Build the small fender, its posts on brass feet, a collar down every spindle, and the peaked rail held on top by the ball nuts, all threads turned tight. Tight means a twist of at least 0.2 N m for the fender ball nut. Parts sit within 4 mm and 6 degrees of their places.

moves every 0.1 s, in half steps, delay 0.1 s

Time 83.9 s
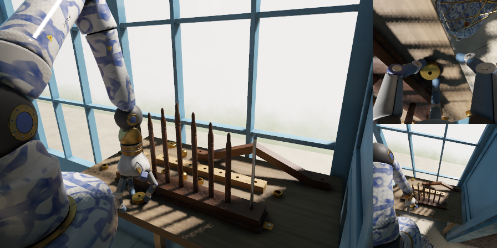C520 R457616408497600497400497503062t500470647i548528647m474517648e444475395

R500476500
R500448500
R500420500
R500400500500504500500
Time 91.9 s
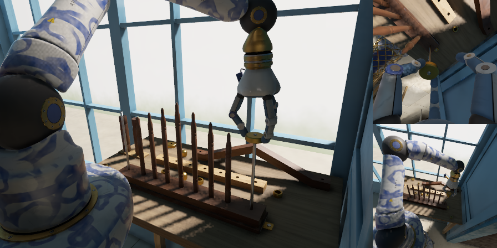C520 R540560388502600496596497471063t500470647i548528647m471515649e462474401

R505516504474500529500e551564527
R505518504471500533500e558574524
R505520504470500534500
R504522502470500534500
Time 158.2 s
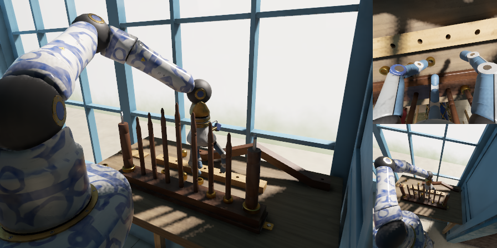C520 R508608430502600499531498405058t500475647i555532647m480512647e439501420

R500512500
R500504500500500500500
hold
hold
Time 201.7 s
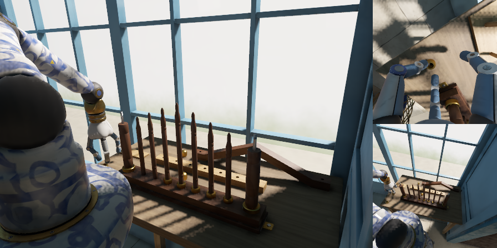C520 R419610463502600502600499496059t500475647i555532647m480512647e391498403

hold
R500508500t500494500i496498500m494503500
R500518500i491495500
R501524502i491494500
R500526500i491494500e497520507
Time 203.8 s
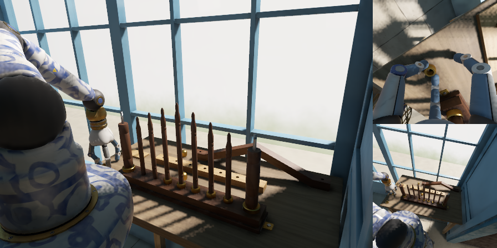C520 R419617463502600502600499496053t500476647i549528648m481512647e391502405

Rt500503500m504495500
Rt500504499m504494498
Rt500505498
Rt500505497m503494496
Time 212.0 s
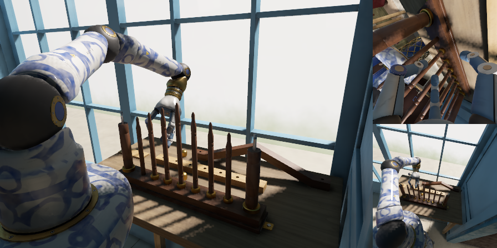C520 R471578444470578445595532494059t500475647i555532647m480512646e441502420

R437412536528504484500
R425430534529504482500
R412456538529502482500
R402480537530502483500e410454453
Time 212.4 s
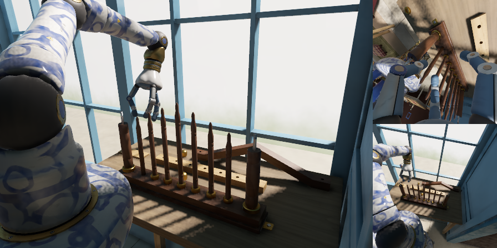C520 R456563453481591463598520498059t500475647i555532647m480512646e424484411

R392508532531504482500
R388528522533504481500
R390544507531504482500
R396556491529504486500
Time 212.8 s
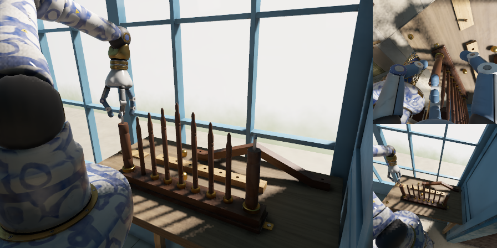C520 R433569458493599486600507498059t500475647i555532647m480512646e404477398

R404566474526502488500e416494433
R412572459521502489500
R422578453513502491500
R431582452507500496500
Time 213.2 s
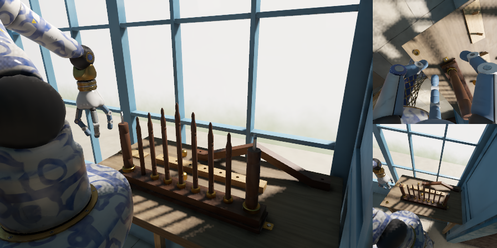C520 R414585450501600501600499496059t500475647i555532647m480512646e388478386

R446588457
R460588464e471536502
R475578476e479538511
R487562487e489532516
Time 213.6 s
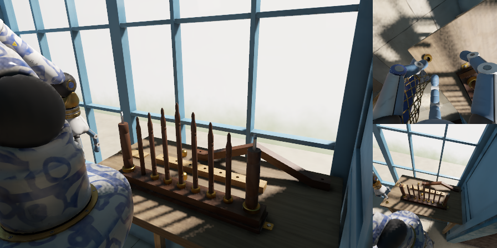C520 R405603442502600502600498496059t500475647i555532647m480512646e381485385

R496544493
R499528498
R500512500
R500502500
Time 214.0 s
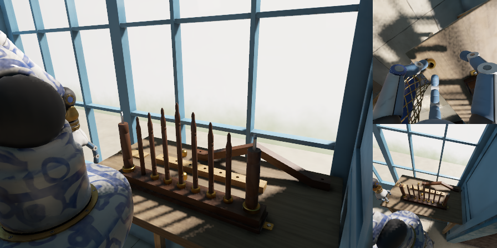C520 R404610441502600502600498497059t500475647i555532647m480512646e380489388

hold
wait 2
R500510500t500494500i496497500m494503501
R500520500i491495500
R501524502i490494500
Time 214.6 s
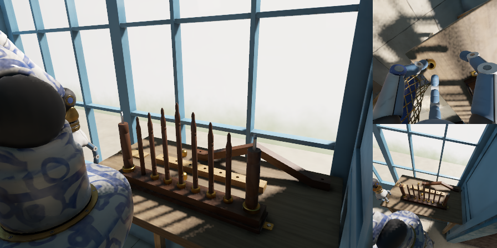C520 R404611441502600502600498496061t500472647i553530647m477513647e381490389

R502524499i490494500
R502520499i490494500m499501500
R500512500i490494500
R500506500i490494500
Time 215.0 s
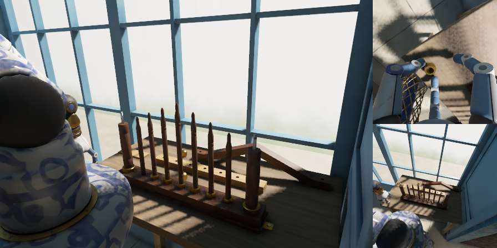C520 R404616441502600502600498496056t500469647i540523647m474515647e381492391

Ri489494500
Rt500501499i499500499m501499499
Rt500506498i496498498m507496497
Rt500500499i495497500m499500500
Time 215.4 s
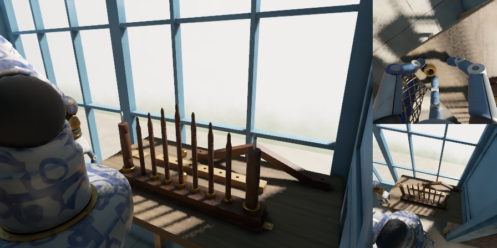C520 R404617441502600502600498496048t500470646i532519646m475515646e381492391

Rt500498501m498501501
Rt500497501
hold
Rt500508500i510506500m508496500
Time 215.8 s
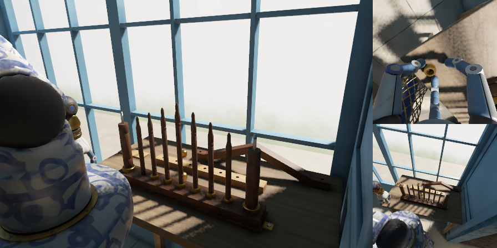C520 R404617441502600502600498496045t500469647i527515647m474515647e381492391

Ri519511502m508496500
Ri519511502
Ri518510500
Rt500502500i513507498m503497499
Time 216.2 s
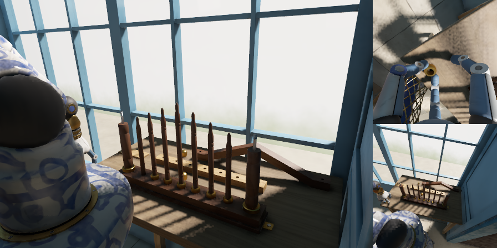C520 R404617441502600502600498496049t500476647i544526649m481512647e381492391

Rt500503500m504496499
Rt500504499m504495498
Rm505494497
Rt500504498m504493497
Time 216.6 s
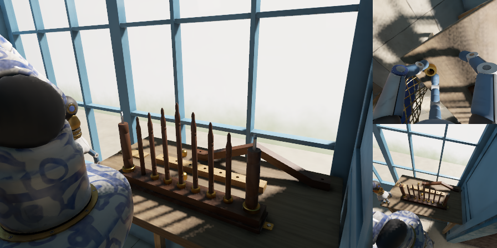C520 R404617441502600502600498496056t500477647i555531647m482511647e381492391

Rt500504497m504492497
hold
hold
hold
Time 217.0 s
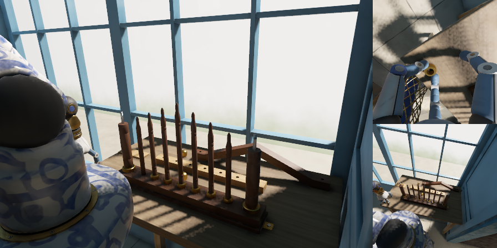C520 R404617441502600502600498496056t500476646i555531647m482510647e381492391

R500476500
R503450501
R512424500e505456471
R525408503500498500500e512448466
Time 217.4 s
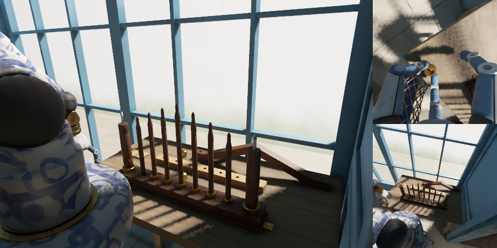C520 R405609442502600502600498497056t500476646i555531647m482510647e382486387

R542398502
R556394502500498500500
R564396496
R570400490499496498500e539444472
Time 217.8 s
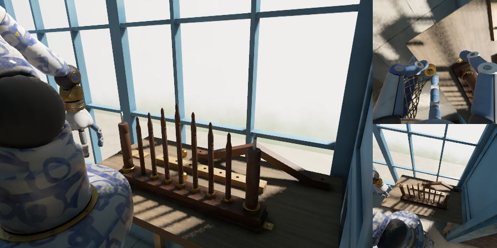C520 R414587442501600503600499498056t500476646i555531647m482510647e389472381

R577404483e541448471
R582408480e544450472
R590416477497498499500e549456476
R595426477499496498500e550462482
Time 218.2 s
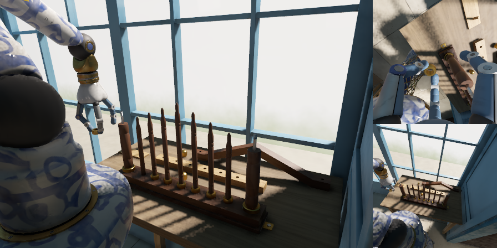C520 R431567439501600504600499500056t500476646i555531647m482510647e399461374

R601440480e551472494
R605456485e548482507
R592472491e541492519
R572484497e530498521
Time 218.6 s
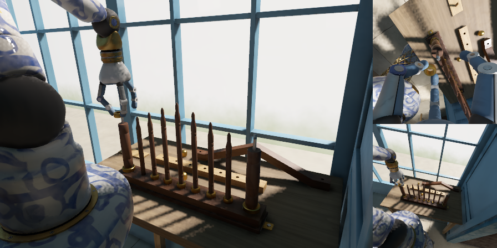C520 R452555435501600504600499502056t500476646i555531647m482510647e410456374

R547494498
R528500499
R512504500
hold
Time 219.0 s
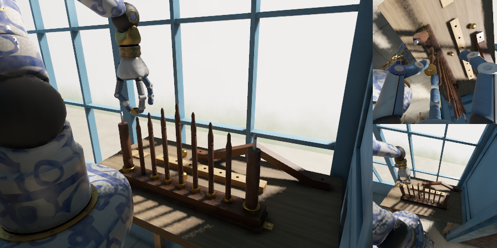C520 R461554435501600503600499502056t500476646i555531647m482510647e413456377

R500502500
hold
hold
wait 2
R500506500497500502500
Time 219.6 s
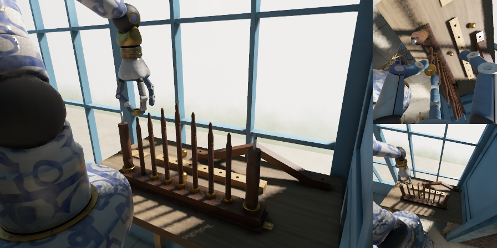C520 R461555435502600503600498502056t500476646i555531647m482510647e412456377

R500512500492500503500
R499520503491500504500
R501524502492500505500
R501524502482500512500
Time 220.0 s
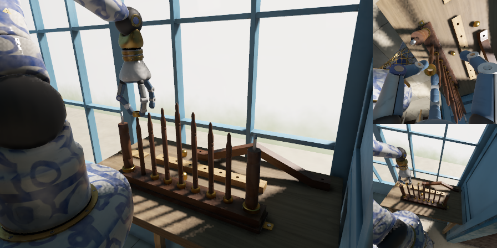C520 R461558435499600498600501502056t500476646i555531647m482510647e413459383

R503524505469500518500
R504520507460500523500
R503514505459500524500
R504508502459500524500
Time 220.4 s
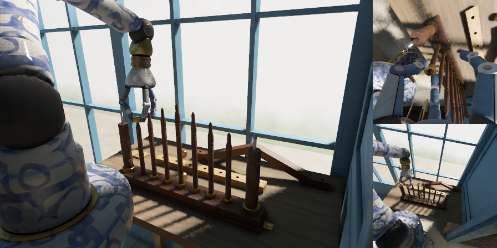C520 R461563435486595474599515500056t500476646i555531647m482510647e420471400

R502508503457500525500e549578573
R503510505457500525500
R502514503459500524500
R502522499467500519500
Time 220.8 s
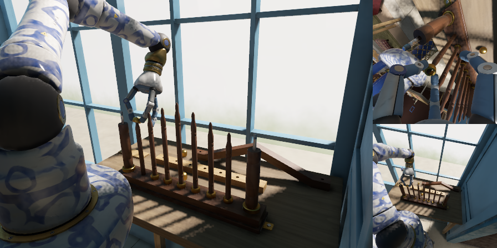C520 R461564435470578446595532493056t500476646i555531647m482510647e431488414

R500532500477502512500e539550527
R498544501490502507500e530532517
R500554500e516526511
R500572500
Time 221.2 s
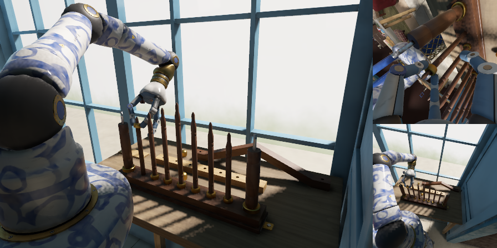C520 R461572435464567435592538487056t500476646i555531647m482510647e437497418

R500590500
R500598500
R500598500
R500584500
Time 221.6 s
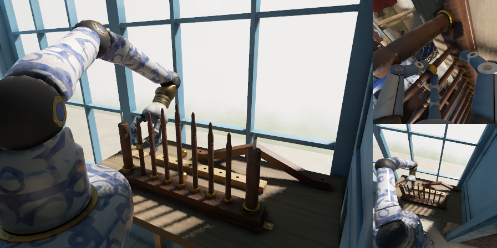C520 R461591435463567435592538487056t500476646i555531647m482510647e440509422

R500566500
R500544500
R500528500
R500512500
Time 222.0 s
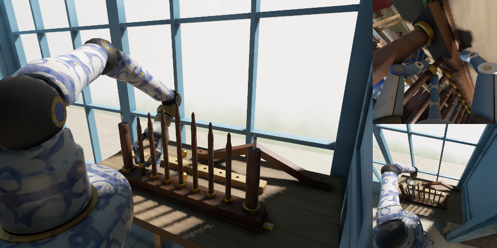C520 R461604435463567436592538487056t500476646i555531647m482510647e442516424

hold
hold
Rt500499501m498501500
Rt500498502m496502500
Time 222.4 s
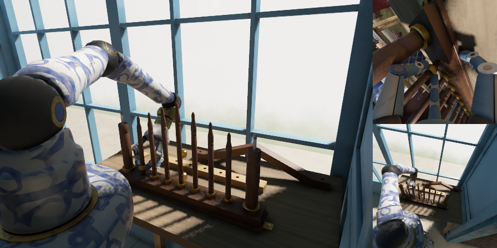C520 R461605435463567436592538487056t500476646i555531647m482510647e441516424

Rt500498502m495502500
R500500500
Rt500501499m501500500
hold
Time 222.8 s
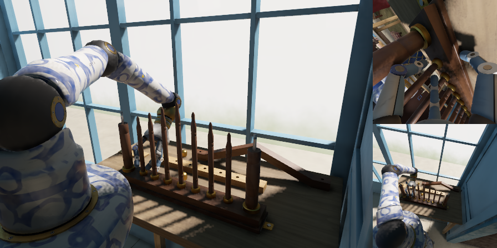C520 R461605435463567436592538487061t500474648i555531647m477512647e441516424

Rm503499500
hold
Rm501500500
hold
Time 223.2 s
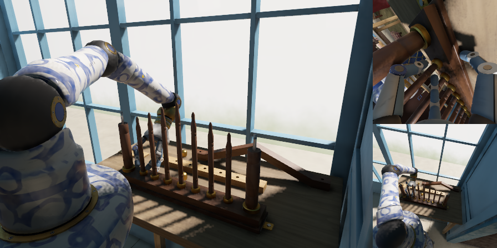C520 R461605435463567436592538487058t500475647i555531647m480511647e441516424

hold
hold
R505490508
R511482517
